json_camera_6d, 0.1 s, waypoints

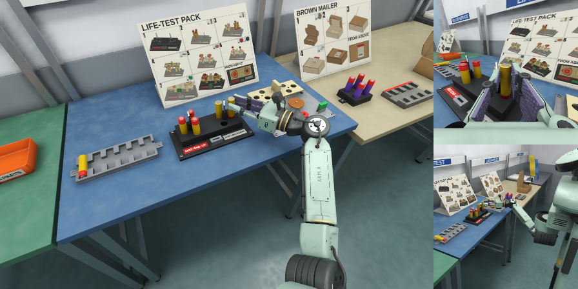R 62 -128 688, -85 -37 38, 53 -65 55, 21. Base. Camera 517, -5 -67 -74
{"arm": {"position": [0.062, -0.128, 0.688], "rotation": [-0.046, -0.667, -0.743, 0.526, -0.648, 0.550], "gripper": 0.021}, "base": [0.000, 0.000, 0.000]}

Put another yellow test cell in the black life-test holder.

{"arm": {"position": [0.063, -0.117, 0.700], "rotation": [-0.058, -0.677, -0.734, 0.527, -0.645, 0.553], "gripper": 0.018}, "base": [0.000, -0.001, 0.000]}
